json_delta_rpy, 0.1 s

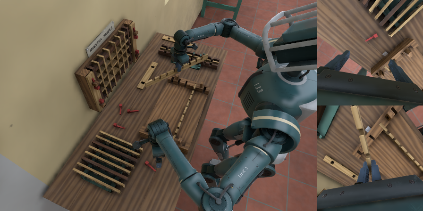R 498 -170 188, -1 -2 -100, -80 59 0, 9. L 420 340 170, 0 0 -100, 48 -88 0, 110. Base. Camera 285 689 1039, 21 -55 -81, -93 -37 1

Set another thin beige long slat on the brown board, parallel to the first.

{"right": {"position": {"x": -2.0, "y": 26.6, "z": -0.6}, "rotation": {"roll": 0.0, "pitch": -0.2, "yaw": 5.7}, "grip": 0.00}}
